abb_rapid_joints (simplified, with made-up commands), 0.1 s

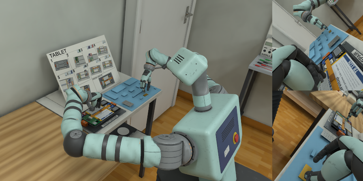R joints 67 69 -26 85 152 -116 -13, 554 -286 28, -18 1 -98, 6 100 0, 12, tips 13 22 104, 13 56 105, 5 37 63. L joints 94 56 -63 85 -70 59 114, 619 43 49, 3 -32 -95, -8 94 -32, 0, tips 18 -37 67, 15 -39 104, 5 -37 62. Torso joints 82. Base. Camera -104 866 814, 46 -73 -52, -81 -58 10
T_ROB_R: MoveAbsJ [67.2,68.8,-25.6,84.9,151.7,-116.5,-13.3], v10, fine, tool0;
T_ROB_R: g_MoveTo 12.2;
T_ROB_R: Set_thumb [12.7,21.7,104.4];
T_ROB_R: Set_index [13.0,56.4,105.2];
T_ROB_R: Set_middle [5.3,36.7,62.6];
T_ROB_L: MoveAbsJ [94.3,56.5,-62.7,85.0,-70.1,59.2,114.1], v10, fine, tool0;
T_ROB_L: g_MoveTo 0.0;
T_ROB_L: Set_thumb [17.8,-37.2,67.3];
T_ROB_L: Set_index [14.7,-39.1,104.3];
T_ROB_L: Set_middle [5.2,-36.7,62.3];
Set_torso [81.7];
Set_base [0.0,0.0,0.0];

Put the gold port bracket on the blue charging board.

T_ROB_R: MoveAbsJ [67.0,68.9,-25.5,85.2,151.7,-116.3,-13.3], v20, fine, tool0;
T_ROB_R: g_MoveTo 12.6;
T_ROB_R: Set_thumb [12.9,21.0,104.3];
T_ROB_R: Set_index [12.9,56.7,105.2];
T_ROB_R: Set_middle [4.4,36.7,62.5];
T_ROB_L: Set_thumb [17.8,-37.3,67.4];
T_ROB_L: Set_index [14.5,-39.8,105.3];
T_ROB_L: Set_middle [5.1,-36.1,62.5];
Set_base [0.0,0.1,0.0];
